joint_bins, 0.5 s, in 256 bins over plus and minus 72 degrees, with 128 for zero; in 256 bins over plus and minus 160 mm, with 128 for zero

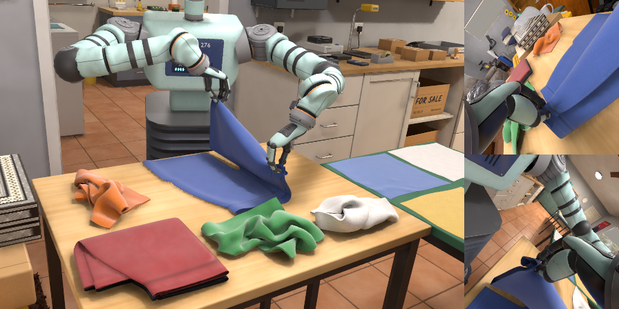R joints 83 43 -56 119 121 -70 0, 350 45 977, -4 13 -99, -30 94 14, 0, tips 11 38 102, 19 45 104, 4 48 105. L joints 77 46 -52 66 117 -79 -15, 637 157 889, -2 5 -100, -40 92 5, 0, tips 14 -35 103, 17 -48 105, 4 -45 104. Torso joints 193. Base. Camera 1582 -161 1311, -91 19 -37, 18 98 6

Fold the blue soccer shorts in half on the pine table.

128 128 128 128 128 128 128 0 128 128 128 128 128 128 128 128 128 128 128 128 128 128 128 128 0 128 128 128 128 128 128 128 128 128 128 128 128 128
